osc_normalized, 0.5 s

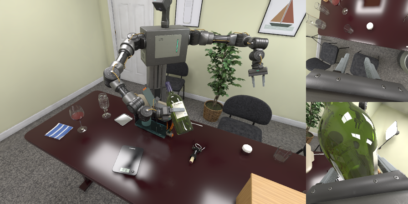R 619 -118 1128, 7 99 -12, 62 5 78, 98. L 579 531 1188, 44 8 -90, -67 -63 -39, 46. Base. Camera 1271 -514 1722, -77 27 -57, 32 95 2

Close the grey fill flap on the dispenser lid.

[0.000, 0.000, 0.000, -0.006, 0.008, 0.000, -0.61, 0.000, 0.000, 0.000, 0.000, 0.000, 0.000, 0.16, -0.026, 0.000, -0.052]
